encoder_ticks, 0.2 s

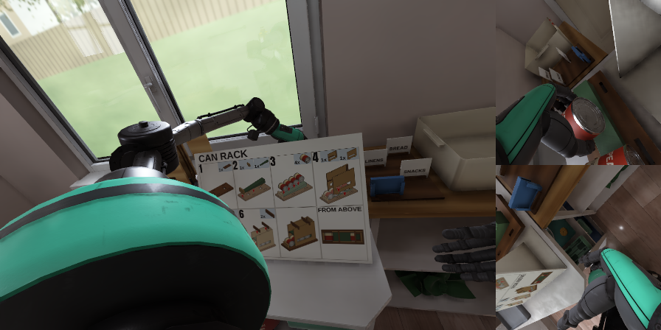R joints 71 -2 -47 59 79 -92 76, 499 165 120, -74 64 -21, 36 12 -92, 96, tips 15 -12 123, 21 106 124, 4 106 125, -13 107 122, -28 104 102. L joints -29 91 32 70 130 -61 -77, 492 581 108, 4 6 -100, -73 68 1, 63, tips 15 -6 125, 21 -83 125, 4 -84 125, -12 -84 122, -27 -80 109. Torso joints 129. Base. Head 63 27. Camera 168 83 520, 26 80 -54, 86 -45 -25
2854,2020,1508,2716,2948,1007,2914,96,15,-12,123,21,106,124,4,106,125,-13,107,122,-28,104,102,1723,3086,2416,2842,3529,1351,1176,63,15,-6,125,21,-83,125,4,-84,125,-12,-84,122,-27,-80,109,129,0,0,2048,2769,2350

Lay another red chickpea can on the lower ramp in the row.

2853,2020,1508,2717,2949,1007,2915,96,15,-12,123,21,106,124,4,106,125,-13,107,122,-28,104,102,1728,3063,2418,2871,3498,1363,1183,48,15,-30,123,21,-69,124,4,-77,125,-12,-81,122,-27,-79,109,129,0,0,2048,2769,2350
